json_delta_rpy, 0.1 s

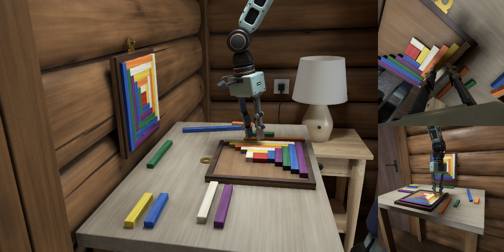R 427 -187 65, -16 0 -99, 79 -60 -13, 32. Base. Camera 375 802 403, 24 -92 -30, -97 -24 -5

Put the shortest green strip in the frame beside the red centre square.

{"arm": {"position": {"x": -1.6, "y": -9.9, "z": 0.0}, "rotation": {"roll": -0.4, "pitch": -0.8, "yaw": -4.0}}}
